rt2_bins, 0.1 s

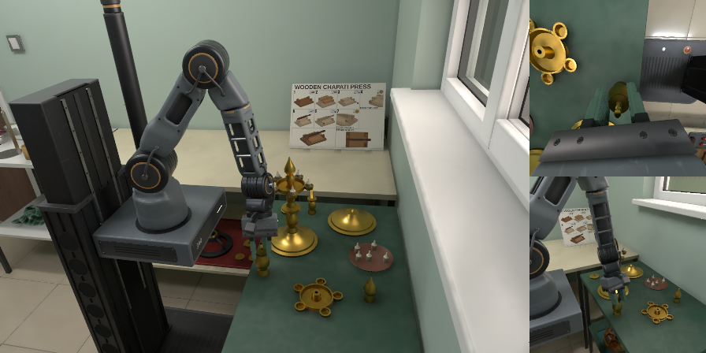R 348 -19 87, 7 -36 -93, -98 -22 1, 29. Base. Camera 579 -804 757, -22 85 -47, 97 22 -6

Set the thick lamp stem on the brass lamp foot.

0 131 129 139 131 130 140 255 128 128 128
